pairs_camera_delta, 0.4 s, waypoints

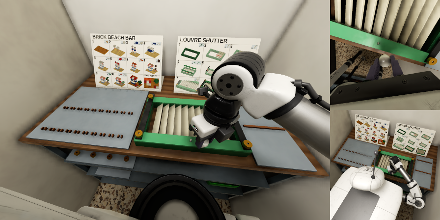R 122 98 350, 1 69 72, 91 -31 29, 30. Base. Camera 1240, 0 -70 -72

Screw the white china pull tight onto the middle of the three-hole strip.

position x=-9 y=+6 z=-1 rotation rx=-0.1 ry=-0.5 rz=+0.1 grip=-11 | base forward=+0 left=+0 turn_left=+0.0
